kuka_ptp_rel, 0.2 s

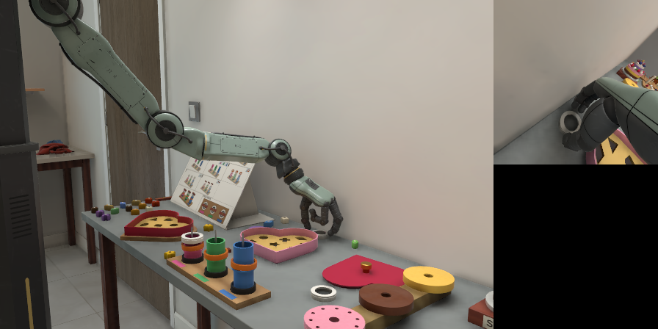R joints 37 33 50 -27 -54 59, 611 -465 831, 11 1 -99, 13 -99 0, 58, tips 19 17 149, 30 95 150, 8 94 150, -13 48 80. Torso joints 745. Base. Camera -574 -1113 1262, 78 61 -17, 62 -79 -1

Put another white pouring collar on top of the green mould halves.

PTP_REL {A1 -0.05, A2 0.54, A3 -2.45, A4 -0.69, A5 1.69, A6 1.18}
GRIP(57.7)
